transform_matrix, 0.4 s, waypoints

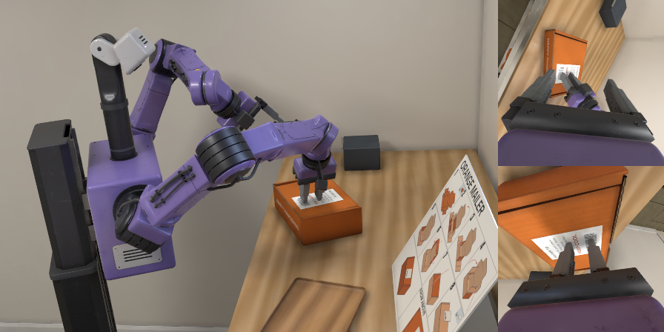R 492 -93 89, -1 43 -91, -100 -3 -1, 28. L 396 -49 252, 65 22 -73, 74 2 67, 94. Base. Camera 85 -1480 742, 17 92 -36, 97 -22 -10
right matrix: 0.027 -1.000 -0.007 0.492 -0.905 -0.028 0.425 -0.093 -0.425 -0.005 -0.905 0.089; gripper: 0.028
left matrix: -0.163 0.741 0.651 0.396 0.975 0.018 0.223 -0.049 0.153 0.671 -0.726 0.252; gripper: 0.094
base: 0.000 0.000 0.000

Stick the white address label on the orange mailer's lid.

right matrix: 0.027 -0.999 -0.016 0.492 -0.907 -0.032 0.420 -0.095 -0.420 0.003 -0.908 0.114
left matrix: -0.152 0.742 0.653 0.399 0.977 0.011 0.214 -0.048 0.152 0.671 -0.726 0.252
